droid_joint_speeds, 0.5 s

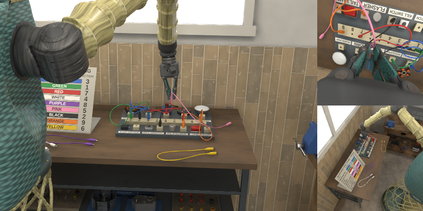R joints 117 21 12 76 142 48 11, 867 -400 154, -5 -12 -99, -6 99 -12, 11. Torso joints 842. Base. Camera -932 -658 775, 92 16 -35, 18 -98 2

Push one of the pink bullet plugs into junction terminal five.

[-0.44, 0.01, 0.38, -0.57, 0.02, 0.77, -0.25, 1.00, 0.002, 0.000, 0.000, 0.000]
